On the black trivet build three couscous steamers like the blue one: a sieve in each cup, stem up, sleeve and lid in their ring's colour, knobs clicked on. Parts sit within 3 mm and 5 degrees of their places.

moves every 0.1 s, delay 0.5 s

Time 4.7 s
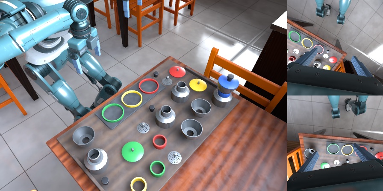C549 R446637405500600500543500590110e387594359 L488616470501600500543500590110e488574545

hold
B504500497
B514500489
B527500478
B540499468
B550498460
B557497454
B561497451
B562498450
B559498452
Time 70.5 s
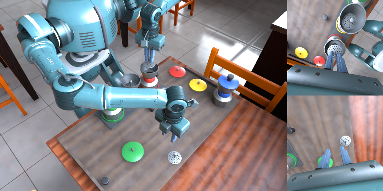C549 R523674341500600500572500430031e449611345 L505651425500600500412500548011e553584482

hold
hold
hold
hold
hold
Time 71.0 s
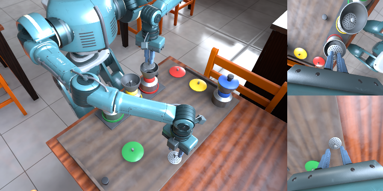C549 R528682333500600500572500430031e456617352 L505652425500600500412500548011e553584482

R500507500 L500505501
R499514500 L500511501
R499517501 L500516501
R500514500 L500517500
R500511500 L500517500
R500507500 L500516500
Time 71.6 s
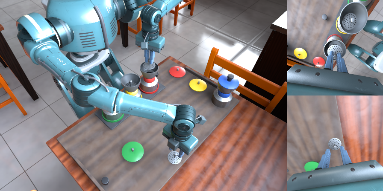C549 R529682333500600499572499430031e457617352 L505653425500600500412500548011e553584482

R500504500 L500513500
L500510500
L500506500
L500504500
hold
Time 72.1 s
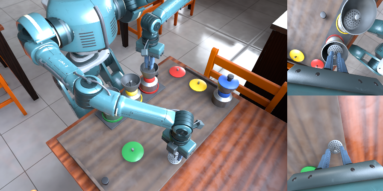C549 R528690333500600499572500430031e457621353 L505661425500600500412500548011e555588480

hold
R500500499500500500469 L500501500500500500515
hold
hold
hold
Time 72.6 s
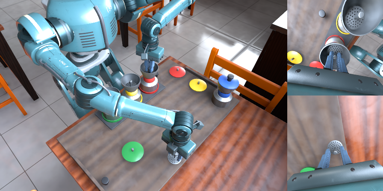C549 R528690333500600499572500430031e457622354 L506665425500600500412500548011e555591479

hold
hold
hold
hold
R500492501
R499484502
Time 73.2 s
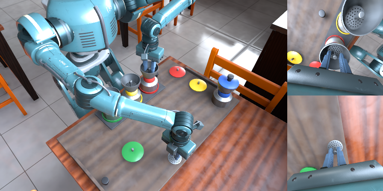C549 R528690333500600499572500430011e457622354 L505666425500600500412500548026e555591479

R492476506
R484472512 L500499500
R475469519 L500493500e498492502
R469470525501500501500 L501485500500499499518
R464473528e467478479 L502478501500497499500
R463475530 L505475501500494500500
R462477531 L514478500500490500500
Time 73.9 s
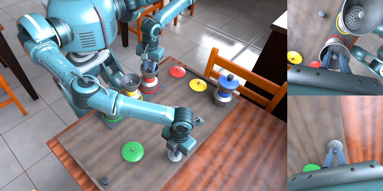C549 R527684334500600499572499430011e454618350 L506666425500600500412500548026e555591479

R462478531 L522484500500487500500
R462479530 L526492496500486500500
R462479531 L525499490500487500500
R461480531 L517504481500486500500
R461481531 L508507473500485500500
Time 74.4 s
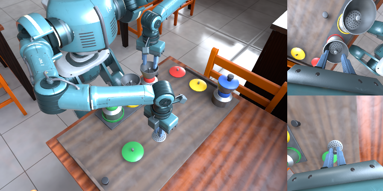C549 R511669347500600499572499430011e437606338 L507657425501600500410501544044e554586482

R461482531e480485498 L498510468500485500500
R461482531 L493512465500483500500
R463485530 L489514465500482500500e492498460
R466490527 L487517467500483499500e490500460
R472497522 L487520469499483499500e490504463
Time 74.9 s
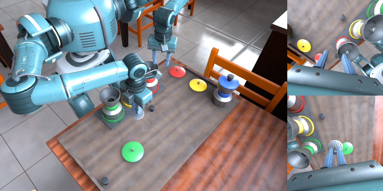C549 R491657364501600499572499430011e422600333 L518653421501600500402501520044e555587487

R479503516 L488523472499482500500e490507467
R489508510 L489527475499482500500
R496510504 L491531480499483500500
R499509501 L493533486499484500500
R500505500 L496532492500485500500
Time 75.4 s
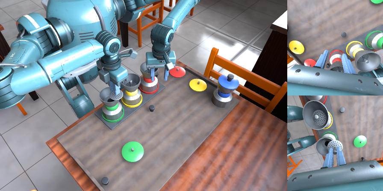C549 R471649380501600499572499430011e413593332 L514660403501600500401501489044e551586466

L498525496500490500500
L499517499500495500500
R500500500 L500509500499498500500
L501504500
L500502500
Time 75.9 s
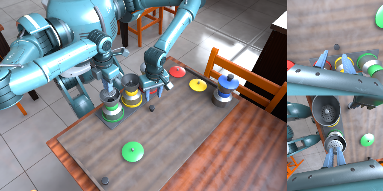C549 R465653384500600500572500430011e411594332 L509676391501600500410501457044e547593451

hold
L500500500
hold
hold
R500505500 L500506500
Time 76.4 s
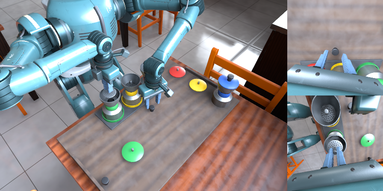C549 R465653384500600500572500430011e411595332 L508684390501600499414501448044e546597448

R499511500 L500513500
R499516500 L500516500501500501500
R500517500 L500513500
R500517500 L499510500500500500500
R500516500 L500507500
R500512500
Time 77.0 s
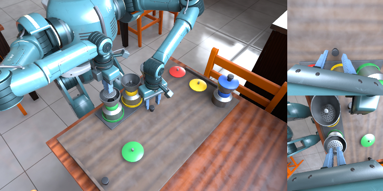C549 R465654384500600500572500430011e412595332 L508686390501600499414501448044e546598448

R500510500 L500501500
R500507500
R500504500
hold
hold
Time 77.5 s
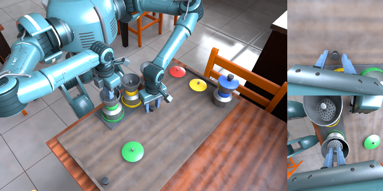C549 R465663384500600500572500430011e413600331 L508692390501600500414500448044e546602446

R500501500500500500515 L500500500500500500460
L500500500500500500460
L500500500500500500460
L500500500500500500464
hold
hold
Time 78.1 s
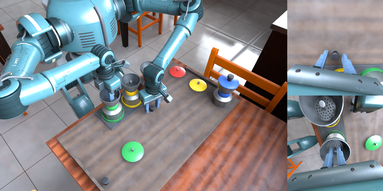C549 R465666384500600500572500430011e413602331 L508692390501600500414500448044e546602446

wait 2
R500493500 L501493501
R499485500 L504487502500499500500
R499479499 L512486507500496500500
R500477495500500500518 L521488514500494500500
R501482486 L531488521500492500500
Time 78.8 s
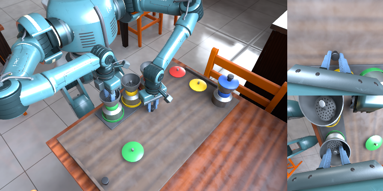C549 R465666384500600500572500430026e413602331 L508692390501600500414500448024e546602446

R500489476e480496499 L538487525500490500500e515489538
R500498465e475502498 L541489528501489500500e514490542
R501504457e472508498 L543490529501489500500e512493543
R501509452e474511498 L544491529500489500500e509496544
R500512450 L544490529500489500500
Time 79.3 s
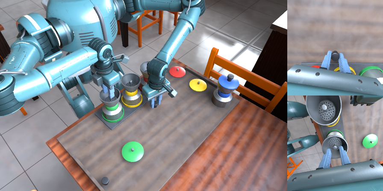C549 R465658383500600500572500430031e411598331 L513687393501600499417500444024e549599452

R500515450 L544491529501489500500
R501516451 L544493528501489500500
R501517451 L543495528500489500500
R501517451 L541496526500490500500e500509533
R501518452 L534499522500492499500e500511524
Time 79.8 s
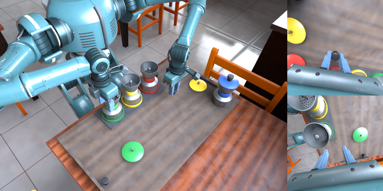C549 R465657364500600500572500430044e398600330 L536680408501600499430500429024e556595475

R501519452 L526503516501493499500
R501521453 L516507509
R501523456 L507510504500498500500
R501524464 L502508501
R501523474 L500505501
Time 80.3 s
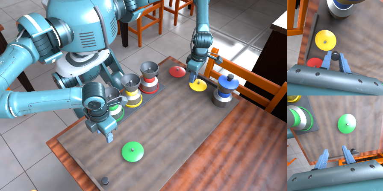C549 R465666337500600500572500430044e390606330 L560677423500600500446500416024e557597495

R501519486
R500514495
R501509499
R500505500
hold
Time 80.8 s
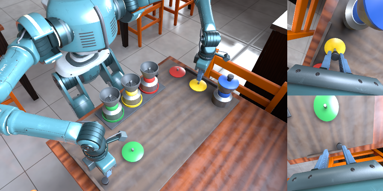C549 R465678313499600500572501430044e393611329 L567680428501600500452500412024e557600499

hold
hold
hold
hold
L500503500
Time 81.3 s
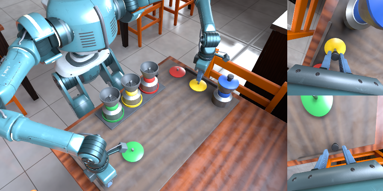C549 R465685309499600500572500430044e394614329 L567681428501600500452501412024e557601500

L501506500
L501507500
L500507500
L500508500
L500508500
L500505500
hold
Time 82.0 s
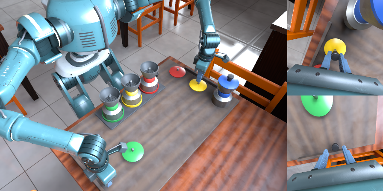C549 R465685309500600499572500430044e394614329 L568682428501600500452501412024e557601499

hold
L500504500
L500507500
L500509500
L500508500
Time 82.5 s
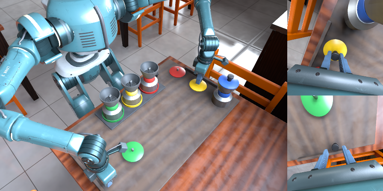C549 R465685309500600499572500430044e394614329 L568685428501600500452501412024e558602498

L500510500
L500512500
L500512500
L500512500500500500500
hold
hold
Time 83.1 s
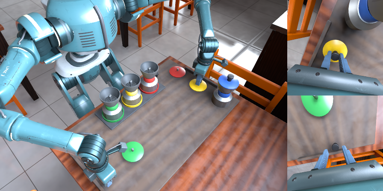C549 R465684309500600499572500430044e394614329 L568687428501600500452501412024e558603498

L500504500
L500496500
L498480500
L496464499
L490455497e496481506
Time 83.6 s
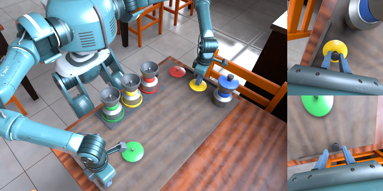C549 R465685309500600499572500430044e394614329 L568688428502600500452501412024e558603498

Re501496500 L484453495e496480502
L475456493e496481500
L467460491e496482496
L461467489e496482491
L457472487e497483486
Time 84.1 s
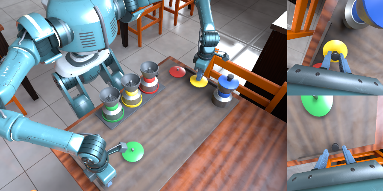C549 R465684309500600499572500430044e394614329 L566677428501600500452501412024e557601500

L454479487e497483482
L452484487e496483478
L450488486e495484474
L450490485500500501500e494484471
L450491485e492484468
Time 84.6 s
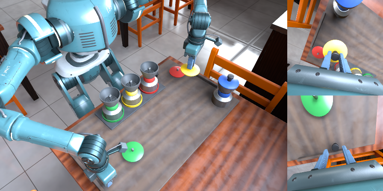C549 R465685309500600499572500430044e394613329 L550656423502600500452501412024e555591499

L450492486e489484466
L449492486e486483464
L450492485e483484463
L452494485e481486463
L455497486e480488464
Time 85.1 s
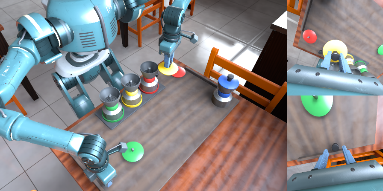C549 R465685309500600499572500430044e394613329 L523648415501600500452501412024e552581486

L462500489
L471503492
L483507495
L493509498
L499507500
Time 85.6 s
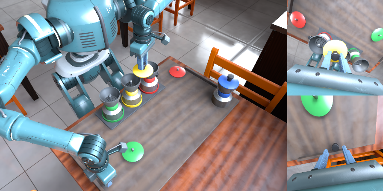C549 R465685309499600499572500430044e394613329 L495644407501600500452500412024e544572466

L500504500
hold
hold
L500500500
hold
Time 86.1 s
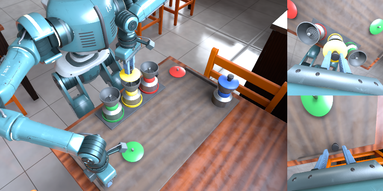C549 R465685309500600499572500430044e394613329 L484647404500600500452500412024e538570455

hold
R501507500 L501507500
R501514500 L501514500
R500516500 L501515500
R500514500 L500512500
R500510500 L500509500
R500507500 L500505500
L500502500
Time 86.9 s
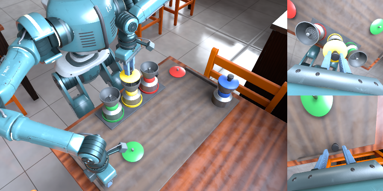C549 R465686309500600499572500430044e395613329 L484649404500600499452500412024e538571454

R500501500
L500502500500500500500
hold
R500500500500500500460 L500502500500500500515
R500500500500500500460
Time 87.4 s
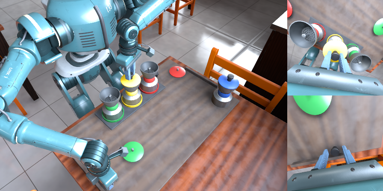C549 R465692309499600499572500430044e396616329 L485655404501600499452500412024e538573452

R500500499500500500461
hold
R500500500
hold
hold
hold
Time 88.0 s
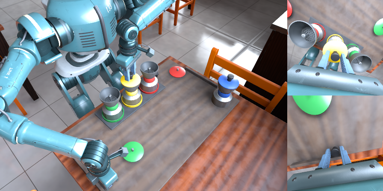C549 R465693309500600499572500430026e396616329 L485656404501600499452500412039e538574452

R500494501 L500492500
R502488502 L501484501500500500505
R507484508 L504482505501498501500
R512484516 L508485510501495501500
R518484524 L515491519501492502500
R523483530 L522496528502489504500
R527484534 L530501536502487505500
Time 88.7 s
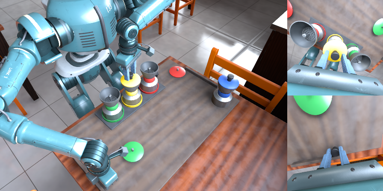C549 R465691309500600499572500430024e396616329 L485653404501600499452500412040e538573452

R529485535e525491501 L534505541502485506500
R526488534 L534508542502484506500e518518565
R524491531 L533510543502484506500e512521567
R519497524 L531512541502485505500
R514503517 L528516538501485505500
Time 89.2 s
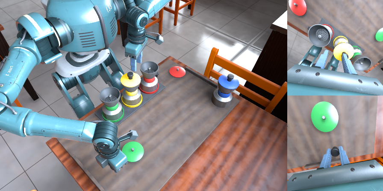C549 R474682321500600499572500430024e400613329 L493648414496600501465500406044e543572465

R508508510 L521521531501487505500
R503509504 L513527522501488504500
R500508500 L505537513500487504500
R500505499 L499544506500487505500
L498543502500487505500e503526506
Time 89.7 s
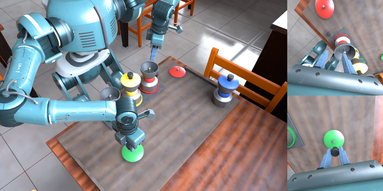C549 R487678337500600499572500430024e413609330 L511653437485599501493500400044e552583500

L499539500499488503500e502526506
L500529500499492502500e501517504
L500518500500496501500e501509499
L500510500
L500505500
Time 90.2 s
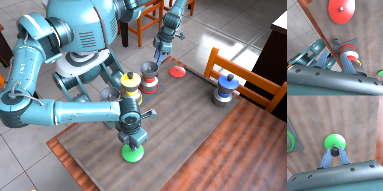C549 R489681338500600499572500430024e415611330 L516672446476597496518501402044e552599518

hold
hold
hold
hold
hold
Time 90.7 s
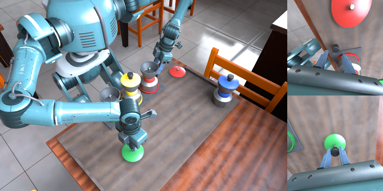C549 R489681338500600499572500430024e415611330 L516684446473596493528501404044e553608518

R500503500
R500506501
R500508501
R500508500
R500508500
R500507500
R500505500
hold
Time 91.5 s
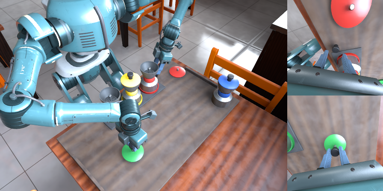C549 R488683339500600499572500430024e415612330 L516684446473596493528501404044e553608518

hold
hold
R500503500
R500507500
R500509500
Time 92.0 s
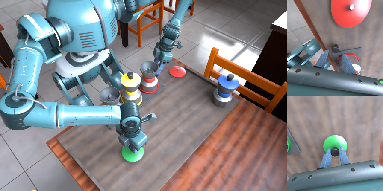C549 R488686338500600499572500430024e416614330 L516684446473596493528501404044e553608518

R501508500
R500510500
R500512500
R500512500
hold
hold
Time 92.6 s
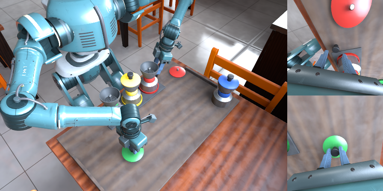C549 R488688339500600499572500430024e416615330 L516684446474596493528500404044e553608518

R500505500
R500497500
R500483501
R499468503
R496458507
R494454512
R491456519
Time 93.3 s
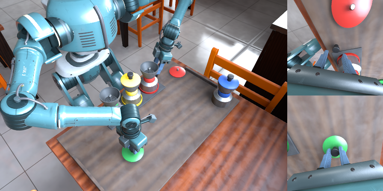C549 R489688338500600499572499430024e416615330 L516684446474596493528500404044e553608518

R487459525e491478501
R484464530
R482468534
R481473537
R480477539
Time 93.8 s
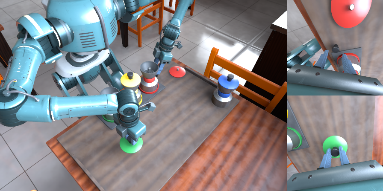C549 R487672341500600499572499430024e413608330 L516684446473596493528501404044e553608518

R479479541
R479482542
R480487539e503486504
R482491535e505486504
R487498527
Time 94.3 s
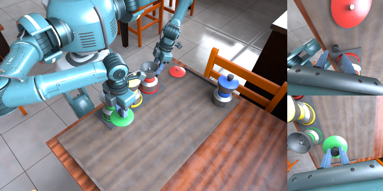C549 R479653358501600499572499430024e409598331 L516684446473596493528501404044e553608518

R491505519
R495510511
R498511504
R499509501
R500505500
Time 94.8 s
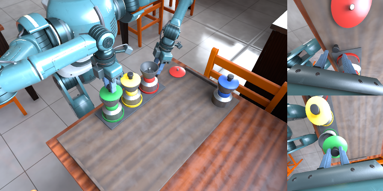C549 R468644379501600499572499430024e409591332 L516684446473596493528501404044e553608518

hold
hold
hold
hold
hold
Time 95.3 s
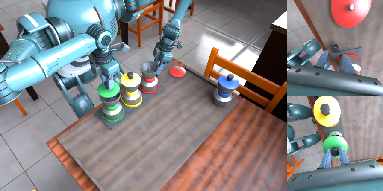C549 R466648385500600500572500430024e411592332 L516684446473596493528501404044e553607518

R500506500 L499508500
R500513500 L499515499499500500500e501512498
R500515500 L499517499
R500512500 L500514500
R500508500 L500511501
R500505500 L500507500
L500504500
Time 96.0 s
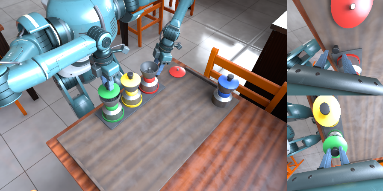C549 R466650385500600500572500430024e411593332 L515686446473596493528501404044e553608518

R500501500
hold
hold
R500500500500500500515 L500500500500500500460
L500500500500500500460
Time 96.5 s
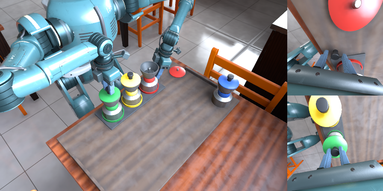C549 R466655385500600500572500430024e412596332 L515692445473596492528500404044e554612517

L500500500500500500460
L500500500500500500464
hold
hold
hold
hold
